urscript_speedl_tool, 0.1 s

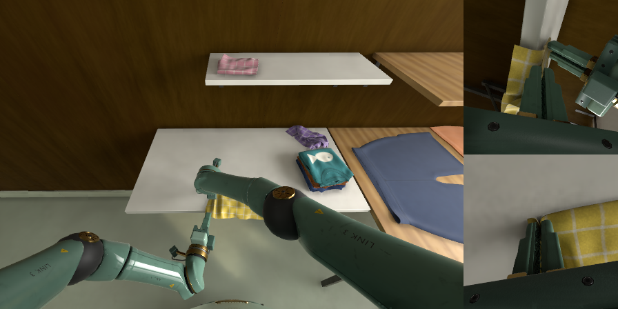R -71 667 402, 0 93 38, 100 0 0, 4. L -89 669 289, 14 21 97, 1 -98 21, 2. Base. Head 0 48. Camera 1444, 0 74 67, 100 0 0

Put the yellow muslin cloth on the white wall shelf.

speedl(in_tool([0.005, 0.001, -0.004, 0.00, 0.00, 0.00]), a=5) # right
rq_move(240) # right
speedl(in_tool([0.001, -0.004, -0.004, -0.04, 0.00, 0.00]), a=5) # left
rq_move(227) # left
set_base([0.000, 0.000, 0.00])
set_head([0.00, 0.00])
